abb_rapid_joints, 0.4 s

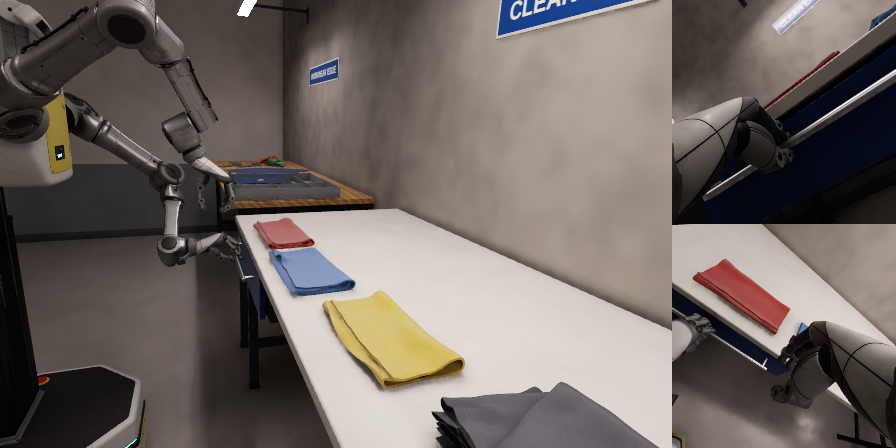R joints 114 60 -124 119 -112 45 -88, 537 -187 972, -14 0 -99, 99 0 -14, 35, tips 14 26 134, 25 76 135, 6 77 135, -11 77 131. L joints 54 20 -116 79 -31 -92 137, 625 21 740, 76 0 -64, -64 -1 -76, 0, tips 17 -43 133, 26 -57 136, 7 -54 134, -11 -59 130. Torso joints 733. Base. Camera 480 -1403 1227, 33 91 -24, 94 -33 3
T_ROB_R: MoveAbsJ [114.5,59.5,-124.0,118.5,-112.5,45.0,-88.5], vmax, fine, tool0;
T_ROB_R: g_MoveTo 34.6;
T_ROB_R: Set_thumb [14.5,25.6,133.8];
T_ROB_R: Set_index [24.8,76.0,135.2];
T_ROB_R: Set_middle [6.2,76.7,135.3];
T_ROB_R: Set_ring [-11.2,76.8,131.3];
T_ROB_L: MoveAbsJ [53.6,20.3,-116.1,79.2,-31.4,-92.1,136.9], vmax, fine, tool0;
T_ROB_L: g_MoveTo 0.0;
T_ROB_L: Set_thumb [17.4,-43.2,133.3];
T_ROB_L: Set_index [25.9,-56.6,136.4];
T_ROB_L: Set_middle [6.6,-53.5,134.2];
T_ROB_L: Set_ring [-11.5,-59.4,130.4];
Set_torso [732.7];
Set_base [0.0,0.0,0.0];

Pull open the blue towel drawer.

T_ROB_R: MoveAbsJ [114.5,59.6,-124.0,118.6,-112.5,45.1,-88.4], vmax, fine, tool0;
T_ROB_R: g_MoveTo 34.5;
T_ROB_R: Set_thumb [14.3,25.7,133.8];
T_ROB_R: Set_ring [-11.2,76.6,130.9];
T_ROB_L: MoveAbsJ [51.7,20.5,-117.9,85.2,-33.4,-98.8,134.9], vmax, fine, tool0;
T_ROB_L: g_MoveTo 0.4;
T_ROB_L: Set_thumb [18.4,-69.2,121.3];
T_ROB_L: Set_index [19.8,-35.7,126.4];
T_ROB_L: Set_middle [6.2,-49.9,132.1];
T_ROB_L: Set_ring [-11.4,-57.1,129.4];
Set_base [0.0,0.1,0.0];
